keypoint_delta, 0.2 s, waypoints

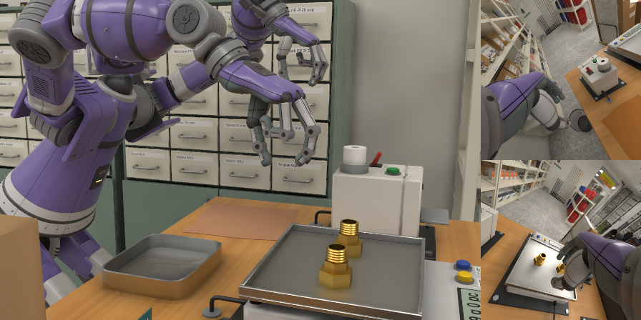R 59 137 690, 13 99 -8, 84 -15 -52, 40, tips 15 20 124, 24 75 125, 6 75 125, -10 40 66. L 129 56 1132, 0 100 0, -94 0 34, 42, tips 15 -18 124, 24 -75 125, 7 -75 125, -10 -40 66. Camera 333, 0 20 98, 100 0 0

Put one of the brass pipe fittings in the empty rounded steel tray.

R541526492504501498509495491t500499500i500500500m500501500r500500500 L500500500495500502504500499t500500500i500500500m500501500r499500500
